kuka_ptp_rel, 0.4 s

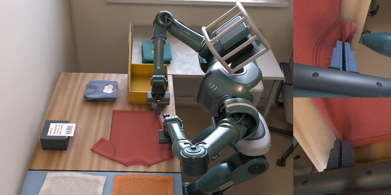R joints 119 20 -129 123 -76 59 -1, 329 -98 20, -5 -9 -99, 100 -2 -4, 3. L joints 111 52 -125 139 -89 54 -9, 277 134 22, -7 -26 -96, -100 1 7, 3. Torso joints 257. Base. Camera 432 1168 1220, -3 -75 -66, -100 1 3

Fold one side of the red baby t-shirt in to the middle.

R: PTP_REL {A1 -0.05, A2 0.01, A3 0.55, A4 1.99, A5 0.87, A6 0.22, A7 1.32}
R: GRIP(0.0)
L: PTP_REL {A1 -0.62, A2 0.29, A3 0.41, A4 0.69, A5 3.39, A6 0.78, A7 -0.65}
L: GRIP(0.0)
